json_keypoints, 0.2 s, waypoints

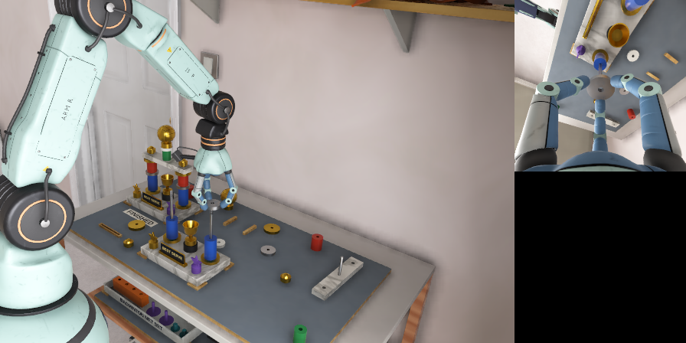R 397 -57 217, 0 0 -100, 100 -1 0, 38, tips 0 -26 146, 23 13 147, -24 14 146. Base. Camera -351 -727 754, 74 53 -41, 60 -80 6
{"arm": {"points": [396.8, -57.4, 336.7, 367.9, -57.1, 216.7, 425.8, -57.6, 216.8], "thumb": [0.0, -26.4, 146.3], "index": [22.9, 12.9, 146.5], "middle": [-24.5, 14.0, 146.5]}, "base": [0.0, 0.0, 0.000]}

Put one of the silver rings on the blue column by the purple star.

{"arm": {"points": [395.1, -55.8, 322.7, 374.1, -55.5, 202.6, 417.2, -56.0, 202.8], "thumb": [0.0, -21.6, 144.5], "index": [15.7, 9.2, 143.5], "middle": [-18.8, 11.0, 144.7]}, "base": [-0.1, 0.4, 0.000]}
